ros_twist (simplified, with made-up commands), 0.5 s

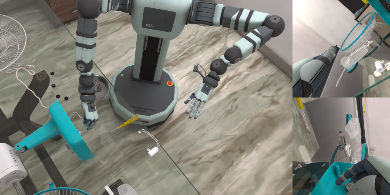R 612 -235 72, 39 -33 -86, 74 66 9, 13, tips 12 22 104, 13 57 106, 5 37 62, -9 34 55. L 495 208 171, 36 -15 -92, -85 35 -39, 24, tips 47 -87 62, 23 -122 80, 4 -126 89, -15 -121 82. Camera 1059 -27 1133, -51 3 -86, -13 99 11

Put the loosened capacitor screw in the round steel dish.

right_twist: {linear: {x: -0.002, y: 0.058, z: -0.017}, angular: {x: 0.35, y: 0.45, z: 0.07}}
right_gripper: {position: 0.013}
right_thumb: {thumb_x: 0.000, thumb_y: 0.000, thumb_z: 0.000}
right_index: {index_x: 0.000, index_y: 0.000, index_z: 0.000}
right_middle: {middle_x: 0.000, middle_y: 0.000, middle_z: 0.000}
right_ring: {ring_x: 0.000, ring_y: 0.000, ring_z: 0.000}
left_twist: {linear: {x: 0.000, y: 0.000, z: 0.000}, angular: {x: 0.00, y: 0.00, z: 0.00}}
left_gripper: {position: 0.025}
left_thumb: {thumb_x: 0.000, thumb_y: 0.000, thumb_z: 0.000}
left_index: {index_x: 0.000, index_y: 0.000, index_z: 0.000}
left_middle: {middle_x: 0.000, middle_y: 0.000, middle_z: 0.000}
left_ring: {ring_x: 0.000, ring_y: 0.000, ring_z: 0.000}
